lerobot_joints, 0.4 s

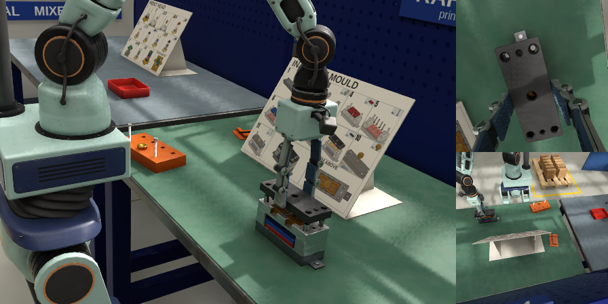R joints 34 27 -7 115 5 38 46, 364 -278 115, 0 0 -100, -100 0 0, 57. Torso joints 431. Base. Camera -236 -913 548, 52 76 -39, 84 -54 8
{"j1.pos": 34.2, "j2.pos": 26.6, "j3.pos": -6.7, "j4.pos": 115.5, "j5.pos": 4.9, "j6.pos": 38.1, "j7.pos": 46.0, "grip.pos": 42, "t1.pos": 431.0, "forward.pos": 0.0, "left.pos": 0.0, "turn_left.pos": 0.0}

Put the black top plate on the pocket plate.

{"j1.pos": 34.2, "j2.pos": 27.5, "j3.pos": -6.6, "j4.pos": 115.6, "j5.pos": 5.1, "j6.pos": 37.0, "j7.pos": 45.9, "grip.pos": 34, "t1.pos": 431.1, "forward.pos": 0.1, "left.pos": -0.1, "turn_left.pos": 0.0}
